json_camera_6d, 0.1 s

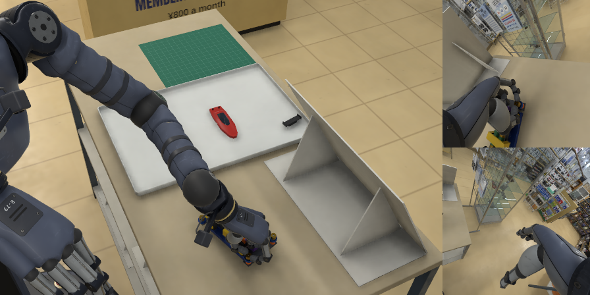R -191 149 623, 0 71 70, 90 30 -30, 96, tips 15 -12 123, 21 106 124, 4 106 125, -13 107 122, -28 104 102. L 62 238 1137, 0 72 70, -99 -9 9, 0, tips 11 -36 107, 25 -55 108, 7 -45 70, -10 -42 63, -21 -40 56. Base. Camera 1010, 0 -71 -70
{"right": {"position": [-0.191, 0.149, 0.623], "rotation": [0.425, -0.633, 0.647, 0.905, 0.299, -0.303], "gripper": 0.096, "thumb": [0.015, -0.012, 0.123], "index": [0.021, 0.106, 0.124], "middle": [0.004, 0.106, 0.125], "ring": [-0.013, 0.107, 0.122], "little": [-0.028, 0.104, 0.102]}, "left": {"position": [0.062, 0.238, 1.137], "rotation": [-0.122, 0.694, -0.710, -0.993, -0.086, 0.086], "gripper": 0.000, "thumb": [0.011, -0.036, 0.107], "index": [0.025, -0.055, 0.108], "middle": [0.007, -0.045, 0.070], "ring": [-0.010, -0.042, 0.063], "little": [-0.021, -0.040, 0.056]}, "base": [0.000, 0.000, 0.000]}

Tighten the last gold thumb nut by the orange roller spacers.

{"right": {"position": [-0.190, 0.149, 0.623], "rotation": [0.425, -0.633, 0.647, 0.905, 0.299, -0.303], "gripper": 0.096, "thumb": [0.015, -0.012, 0.123], "index": [0.021, 0.106, 0.124], "middle": [0.004, 0.106, 0.125], "ring": [-0.013, 0.107, 0.122], "little": [-0.028, 0.104, 0.102]}, "left": {"position": [0.062, 0.239, 1.138], "rotation": [-0.122, 0.694, -0.709, -0.993, -0.088, 0.085], "gripper": 0.002, "thumb": [0.008, -0.034, 0.106], "index": [0.028, -0.057, 0.107], "middle": [0.007, -0.045, 0.069], "ring": [-0.010, -0.042, 0.062], "little": [-0.022, -0.040, 0.056]}, "base": [0.000, 0.000, 0.000]}
